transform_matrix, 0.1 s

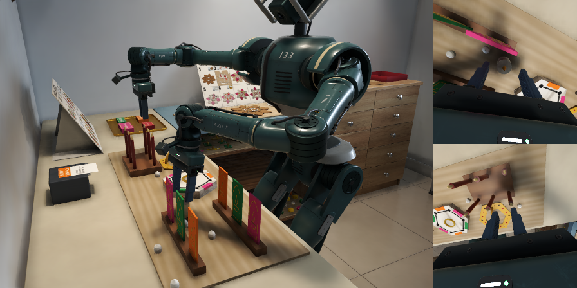R 492 -276 972, -1 0 -100, -1 -100 0, 25. L 500 150 859, 16 3 -99, 17 -99 0, 62. Base. Camera 754 944 1294, -39 -86 -34, -91 41 -1
right matrix: 1.000 -0.007 -0.006 0.492 -0.007 -1.000 -0.003 -0.276 -0.006 0.003 -1.000 0.972; gripper: 0.025
left matrix: 0.973 0.166 0.161 0.500 0.163 -0.986 0.027 0.150 0.163 0.000 -0.987 0.859; gripper: 0.062
base: 0.000 0.000 0.000

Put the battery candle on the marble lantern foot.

right matrix: 1.000 -0.007 -0.006 0.492 -0.007 -1.000 -0.004 -0.276 -0.006 0.004 -1.000 0.973
left matrix: 0.973 0.165 0.161 0.500 0.163 -0.986 0.027 0.151 0.163 0.000 -0.987 0.854
